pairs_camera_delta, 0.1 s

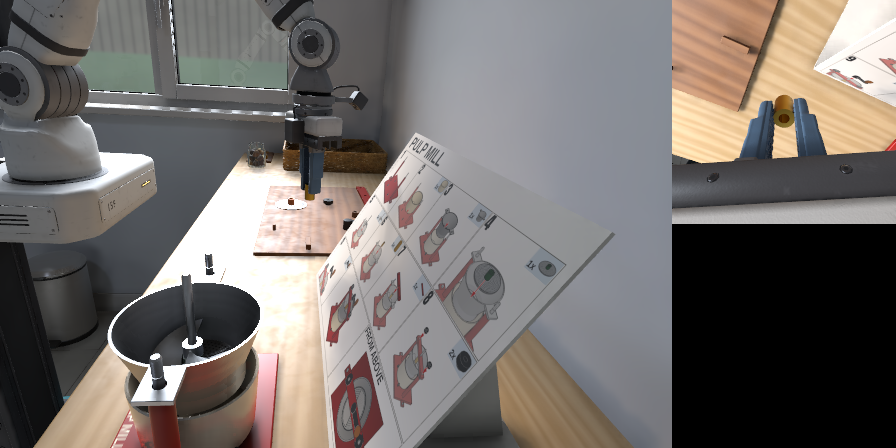R -45 -69 678, -6 93 37, 56 33 -76, 17. Base. Camera 1202, 6 -93 -36

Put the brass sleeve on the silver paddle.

position x=-11 y=+9 z=-54 rotation rx=-0.4 ry=-0.6 rz=+0.0 grip=-16 | base forward=+0 left=+0 turn_left=+0.0
